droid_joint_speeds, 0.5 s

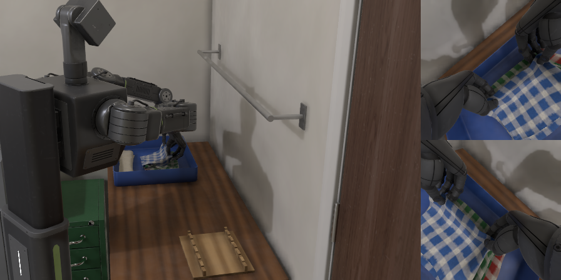R joints 79 -14 -99 47 73 -70 97, 546 168 63, -30 33 -89, 82 -39 -42, 2, tips 13 34 102, 17 48 104, 4 50 104, -10 46 102, -23 48 92. L joints 87 30 -116 43 124 -64 -30, 613 271 62, -43 13 -89, -69 59 42, 3, tips 14 -33 102, 17 -47 104, 3 -50 105, -11 -45 102, -23 -47 92. Torso joints 700. Base. Camera -683 -1242 781, 68 66 -33, 70 -71 2

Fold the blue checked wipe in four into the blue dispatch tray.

[-0.03, -0.01, 0.01, -0.09, 0.00, 0.03, -0.08, 1.00, 0.000, 0.000, 0.000, 0.000, 0.000, 0.000, 0.000, 0.000, 0.000, 0.000, 0.000, 0.000, 0.000, 0.000, 0.000, -0.07, -0.14, 0.04, -0.27, 0.02, -0.08, -0.09, 1.00, 0.000, 0.000, 0.000, 0.000, 0.000, 0.000, 0.000, 0.000, 0.000, 0.000, 0.000, 0.000, 0.000, 0.000, 0.000, 0.000, 0.000, 0.000, 0.000]
